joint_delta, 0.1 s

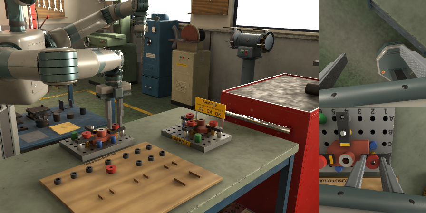R joints 100 46 -100 126 -86 83 134, 487 -200 79, 0 0 -100, 81 58 0, 33. L joints 119 46 -97 105 -68 98 -121, 556 260 273, 0 0 -100, 0 -100 0, 128. Torso joints 670. Base. Camera 684 -1390 540, -2 95 -31, 100 2 1

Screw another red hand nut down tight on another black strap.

R501501500500500500507490 B500500500
